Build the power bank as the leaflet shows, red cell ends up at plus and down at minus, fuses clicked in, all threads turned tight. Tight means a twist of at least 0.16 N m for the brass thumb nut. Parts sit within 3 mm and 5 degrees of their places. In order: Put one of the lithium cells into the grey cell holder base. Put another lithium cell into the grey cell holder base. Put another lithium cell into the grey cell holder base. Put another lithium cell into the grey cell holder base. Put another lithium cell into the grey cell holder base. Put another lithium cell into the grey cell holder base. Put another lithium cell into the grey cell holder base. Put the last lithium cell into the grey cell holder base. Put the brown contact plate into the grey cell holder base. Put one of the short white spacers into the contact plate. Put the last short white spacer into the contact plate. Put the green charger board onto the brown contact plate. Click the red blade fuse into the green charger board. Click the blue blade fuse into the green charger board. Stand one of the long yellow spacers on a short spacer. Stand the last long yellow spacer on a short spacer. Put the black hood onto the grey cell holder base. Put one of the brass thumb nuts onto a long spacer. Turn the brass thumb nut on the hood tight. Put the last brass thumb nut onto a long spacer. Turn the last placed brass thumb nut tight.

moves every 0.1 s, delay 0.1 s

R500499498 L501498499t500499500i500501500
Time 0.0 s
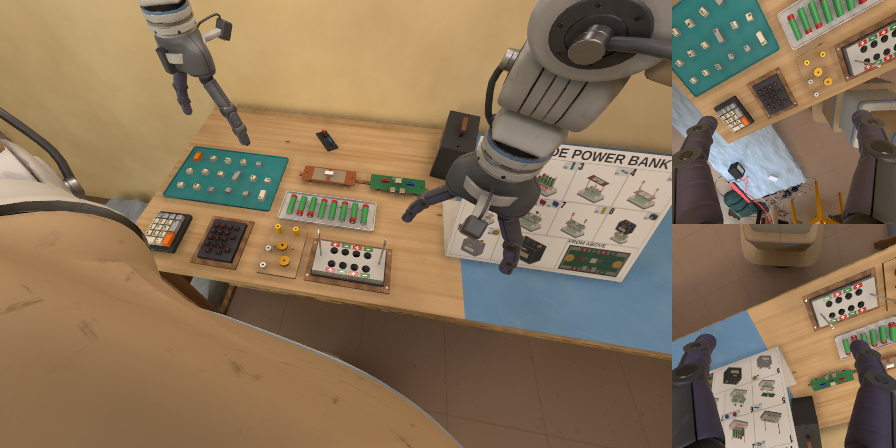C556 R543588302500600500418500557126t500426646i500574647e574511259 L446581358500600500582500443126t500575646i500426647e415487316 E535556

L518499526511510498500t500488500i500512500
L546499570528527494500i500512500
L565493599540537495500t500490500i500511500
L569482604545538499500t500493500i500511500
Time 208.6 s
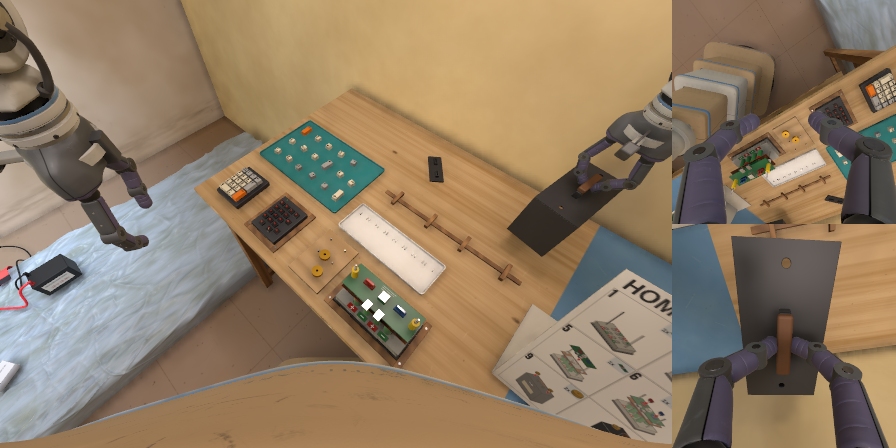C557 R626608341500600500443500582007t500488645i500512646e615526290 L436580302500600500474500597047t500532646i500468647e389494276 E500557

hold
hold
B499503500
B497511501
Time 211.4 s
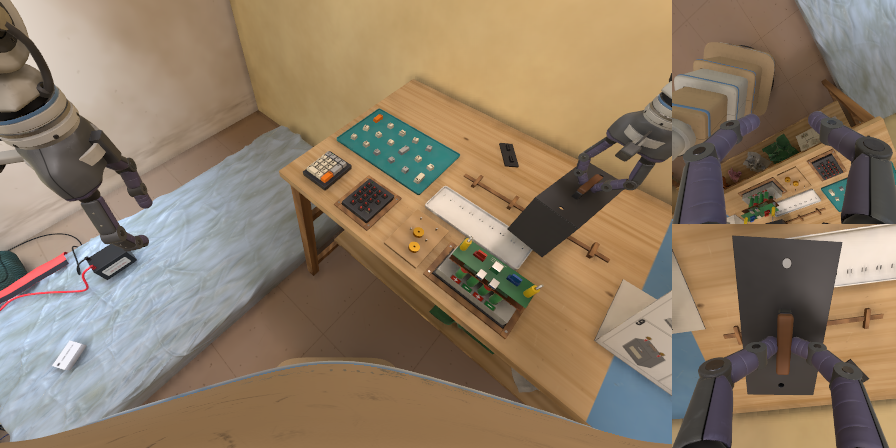C557 R625607341500600500440500580007t500488645i500512646e615525289 L436580302500600500474500597047t500532646i500468647e389494275 E500557

R474454478500472500500e507464481
R471451476500468500500e502461481
R471456476499468500500e497464483
R470469477499468500500e496472486
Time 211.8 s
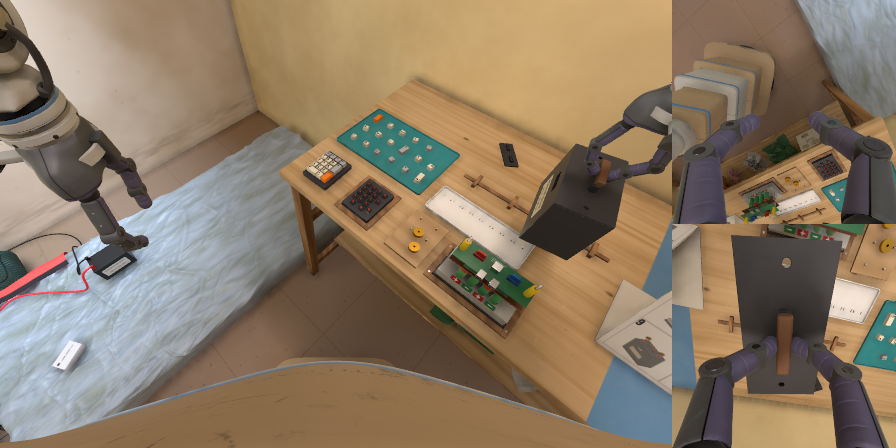C557 R615591333500600501415500552007t500488645i500512646e620510280 L436580302500600500474500597047t500532646i500468647e389494276 E500557

R470483477499467500500e499482489
R471493477499467500500e501490492
R471497478499468500500e501495495
R471498477499468500500e500495496
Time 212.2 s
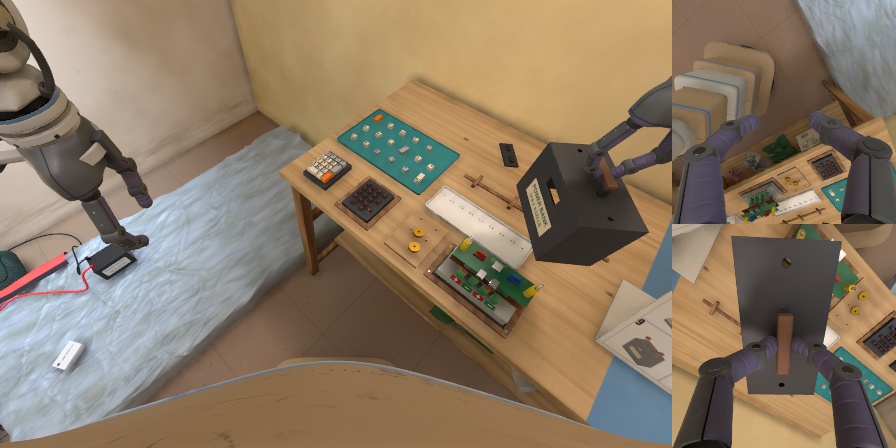C557 R604583324501600501400501507007t500488645i500512646e621502274 L436580302500600500474500597047t500532646i500468647e390494276 E500557

R471498477499468500500e499495497
R471497478499468501500e498494498
R472498478499468501500e496494499
R473500479500470501500
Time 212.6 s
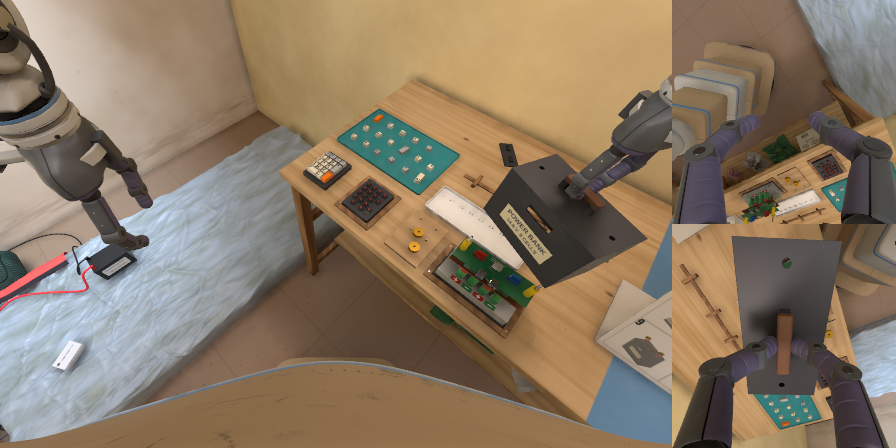C557 R592583315501600500408501461007t500488645i500512646e621500272 L436580302500600500474500597047t500532646i500468647e390494276 E500557

R477503482500475500500
R485506488500483500500
R493508493499492500500
R498505497
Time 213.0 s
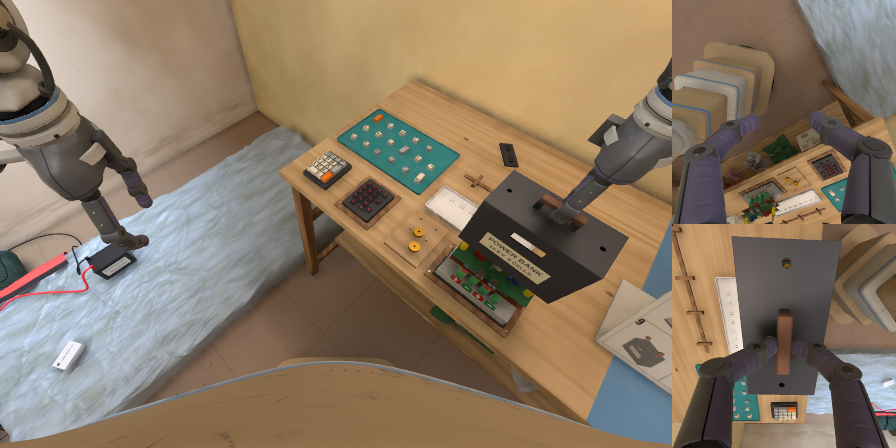C557 R583585308501600501428501430007t500488645i500512646e620499272 L436580302500600500474500597047t500532646i500468647e390494276 E500557

R499501499500500501500
hold
hold
hold
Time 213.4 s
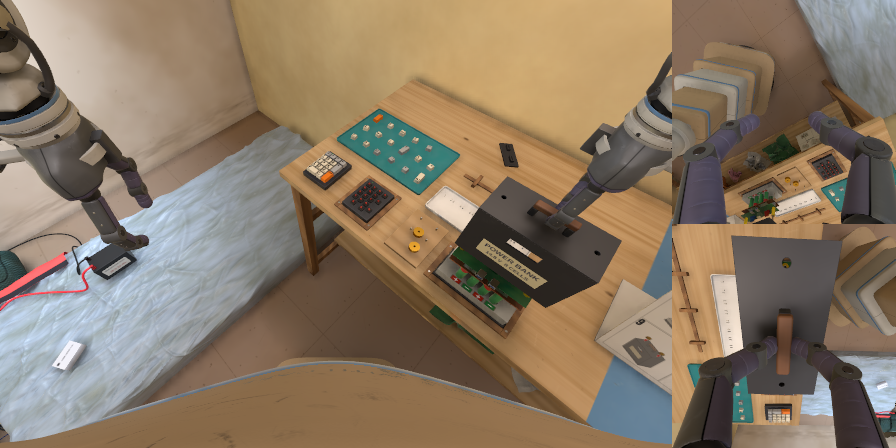C557 R582587308500600500429500429007t500488645i500512646e620500273 L436580302500600500474500597047t500532646i500468647e390494276 E500557

hold
R501498499
R501498500
hold
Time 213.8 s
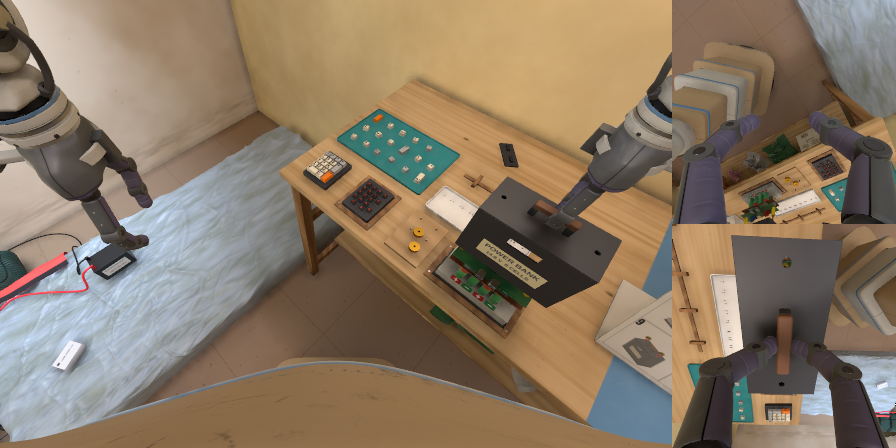C557 R582586308500600500429500429007t500488645i500512646e620500273 L436580302500600500474500597047t500532646i500468647e390494276 E500557

hold
hold
R500502498
R500506499
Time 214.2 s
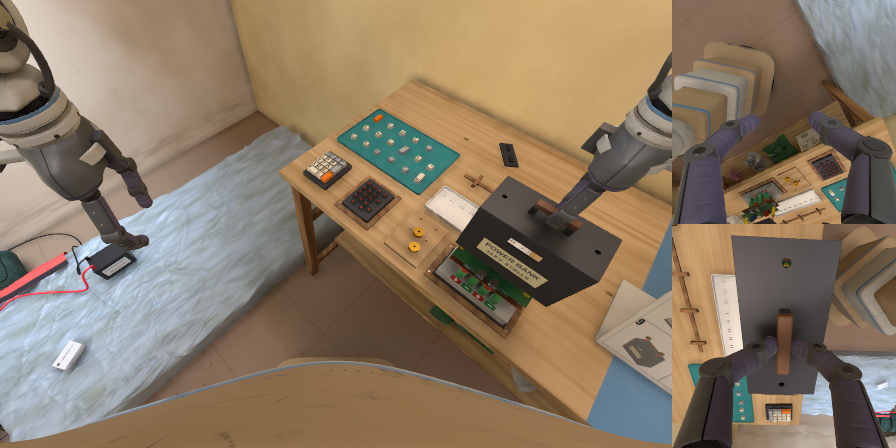C557 R582586308500600500429500429007t500488645i500512646e620500273 L436580302500600500474500597047t500532646i500468647e390494276 E500557

R500513499499500500500
R500520499499499501500
R500527499499499501500
R500531499e502523513
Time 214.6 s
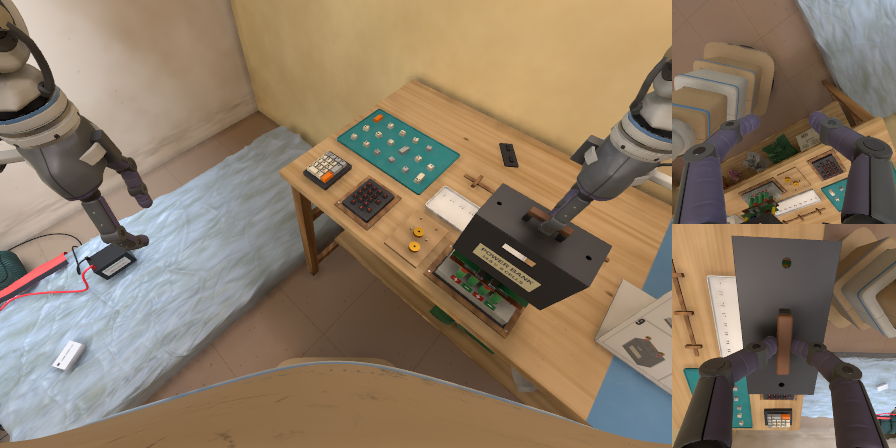C557 R582593308499600499430499429007t500488645i500512646e621503275 L436580302500600500474500597047t500532646i500468647e390494276 E500557

R499532498
R499532498
R499528498e502525510
R499524498
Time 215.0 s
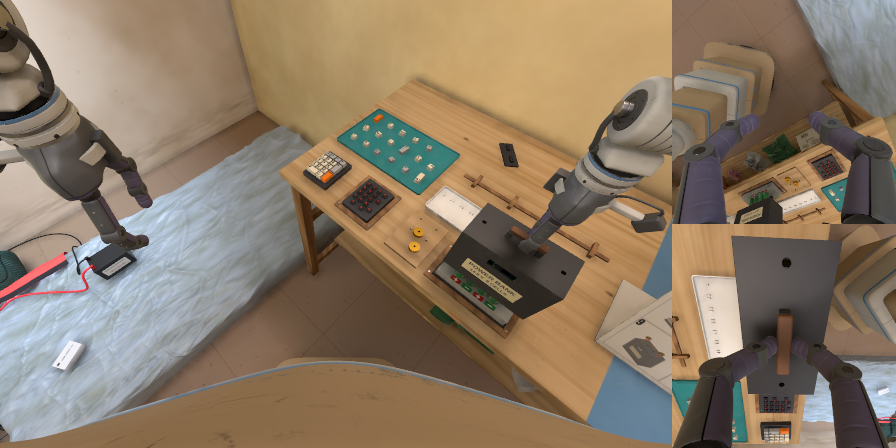C557 R582607308499600498430498429007t500488645i500512646e621512280 L436580302500600500474500597047t500532646i500468647e390494276 E500557

R500516498
R500509499
R499502499
hold
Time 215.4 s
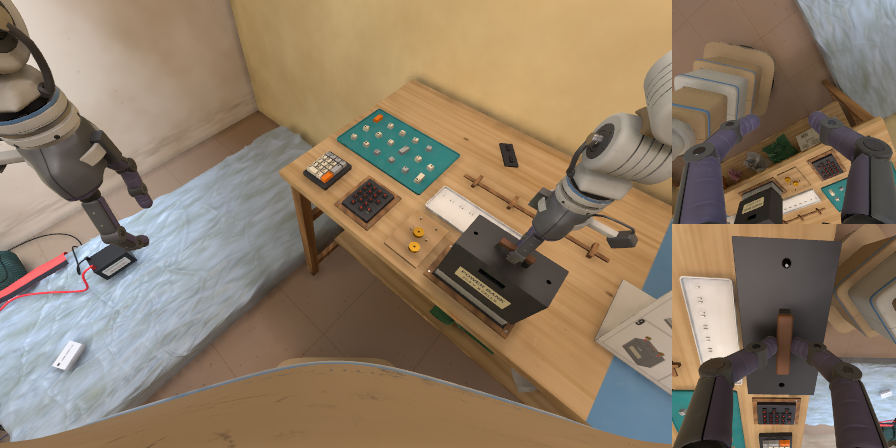C557 R582615308499600498430498429007t500488645i500512646e622519282 L436580302500600500474500597047t500532646i500468647e390494276 E500557

hold
R499501499
R500504499
R500506499
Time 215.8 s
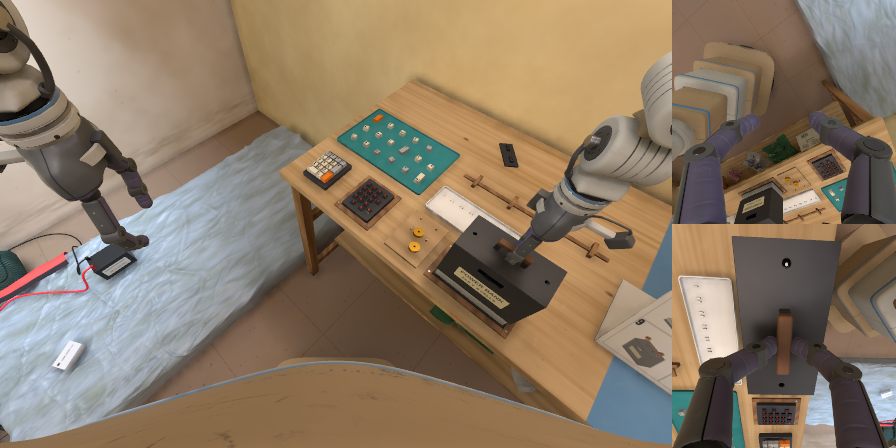C557 R582616308499600498430498429007t500488645i500512646e622520283 L436580302500600500474500597047t500532646i500468647e390494276 E500557

R499506499500501501500
R499507499e500511502
R500507499e500512502
R500507498e500510502
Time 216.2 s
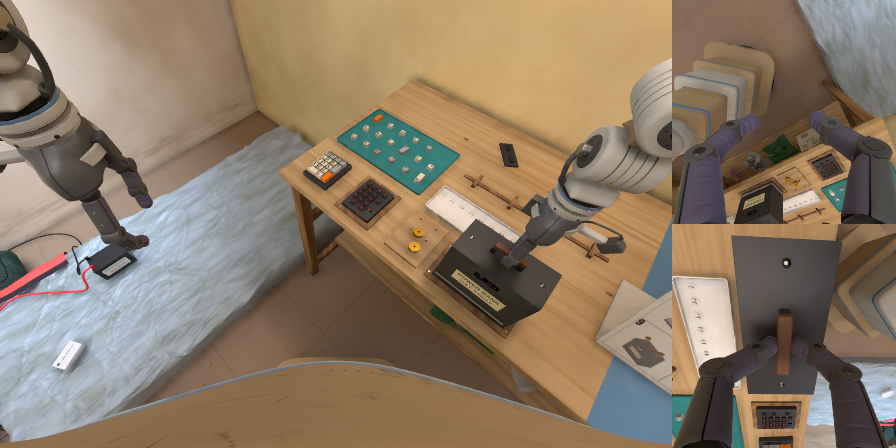C557 R582619308498600498429497429007t500488645i500512646e622522283 L436580302500600500474500597047t500532646i500468647e390494276 E500557

R499505498
R499502499
hold
hold
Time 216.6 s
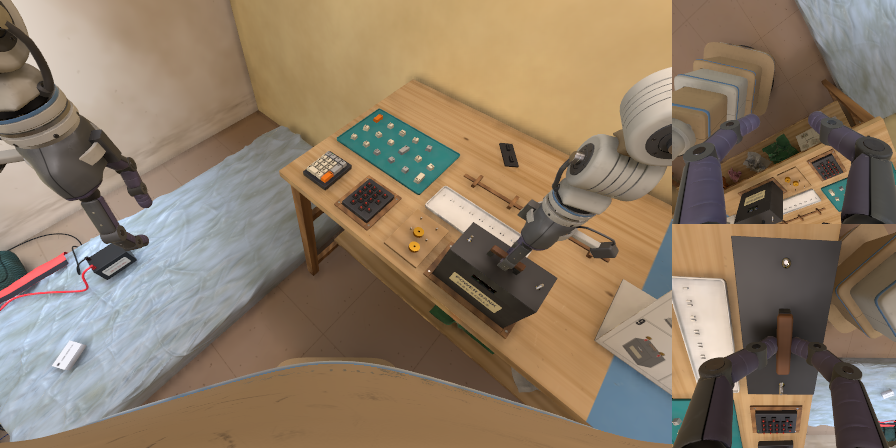C557 R582622308498600498429497429007t500488645i500512646e622525284 L436580302500600500474500597047t500532646i500468647e390494276 E500557

hold
Rt500513494i500479490
R500496499t500501500i500499500
R500489499t500498500i500502500
R498482500t500496500i500504500
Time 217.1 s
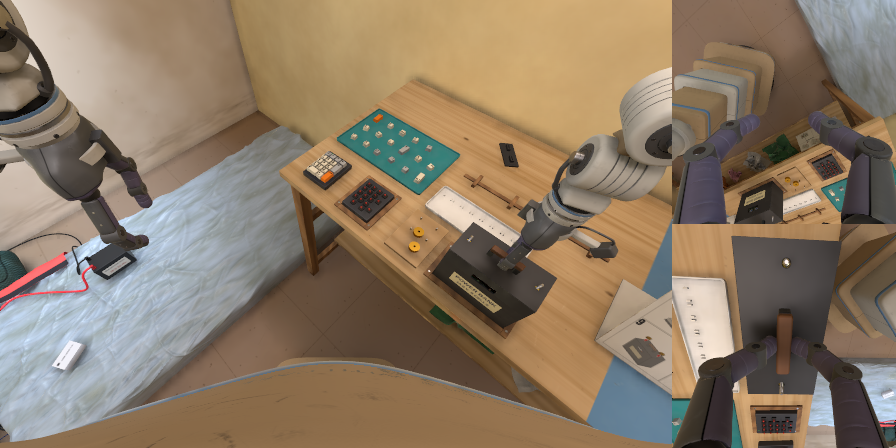C557 R582622308498600498429497429009t500487646i500512647e622525284 L436580302500600500474500597047t500532646i500468647e390494276 E500557

R490481505500505499500t500490499i500510499
R481485511500512499500t500483500i500518500
R467491522500521499500i500515500
R455497531500529499500
